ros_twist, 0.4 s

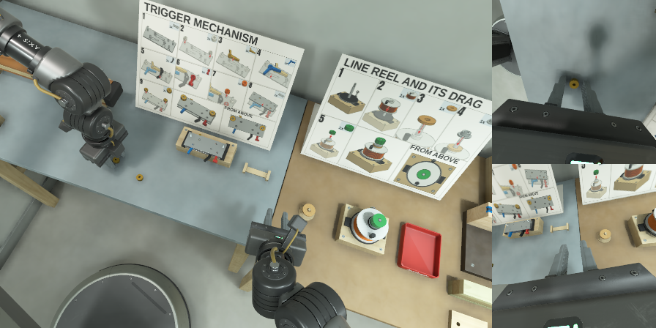R 538 -221 146, 69 32 -65, 42 -91 0, 24. L 431 219 15, 0 0 -100, 99 16 0, 31. Base. Camera 309 -231 843, 37 18 -91, 61 -79 9

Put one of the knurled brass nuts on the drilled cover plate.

right_twist: {linear: {x: 0.000, y: 0.000, z: 0.000}, angular: {x: 0.00, y: 0.00, z: 0.00}}
right_gripper: {position: 0.024}
left_twist: {linear: {x: -0.002, y: 0.001, z: -0.001}, angular: {x: 0.00, y: 0.00, z: 0.00}}
left_gripper: {position: 0.000}
cmd_vel: {linear: {x: 0.000, y: 0.000}, angular: {z: 0.000}}
